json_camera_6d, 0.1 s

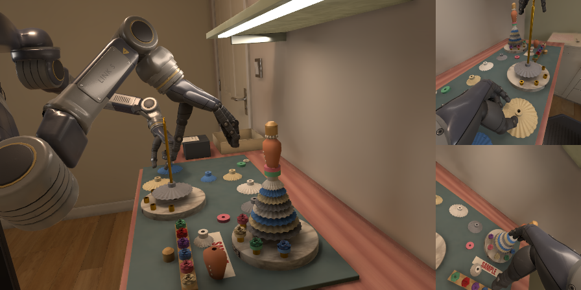R -28 -4 635, 7 96 27, 98 -12 16, 96, tips 15 -12 123, 21 106 124, 4 106 125, -13 107 122, -28 104 102. L -195 68 1040, -18 97 -18, -87 -7 48, 20, tips 15 -22 125, 15 -71 126, 6 -44 74, -10 -40 66, -21 -39 59. Base. Camera 1245, -7 -96 -27
{"right": {"position": [-0.028, -0.004, 0.635], "rotation": [-0.189, -0.252, 0.949, 0.980, -0.117, 0.164], "gripper": 0.096, "thumb": [0.015, -0.012, 0.123], "index": [0.021, 0.106, 0.124], "middle": [0.004, 0.106, 0.125], "ring": [-0.013, 0.107, 0.122], "little": [-0.028, 0.104, 0.102]}, "left": {"position": [-0.195, 0.068, 1.040], "rotation": [-0.452, -0.244, -0.858, -0.874, -0.072, 0.481], "gripper": 0.020, "thumb": [0.015, -0.022, 0.125], "index": [0.015, -0.071, 0.126], "middle": [0.006, -0.044, 0.074], "ring": [-0.010, -0.040, 0.066], "little": [-0.021, -0.039, 0.059]}, "base": [0.000, 0.000, 0.000]}

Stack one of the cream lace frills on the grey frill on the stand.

{"right": {"position": [-0.028, -0.004, 0.635], "rotation": [-0.189, -0.253, 0.949, 0.979, -0.118, 0.163], "gripper": 0.096, "thumb": [0.015, -0.012, 0.123], "index": [0.021, 0.106, 0.124], "middle": [0.004, 0.106, 0.125], "ring": [-0.013, 0.107, 0.122], "little": [-0.028, 0.104, 0.102]}, "left": {"position": [-0.195, 0.073, 1.039], "rotation": [-0.452, -0.245, -0.858, -0.874, -0.072, 0.481], "gripper": 0.020, "thumb": [0.015, -0.022, 0.125], "index": [0.015, -0.072, 0.125], "middle": [0.006, -0.044, 0.074], "ring": [-0.010, -0.040, 0.066], "little": [-0.021, -0.039, 0.059]}, "base": [0.000, 0.000, 0.000]}
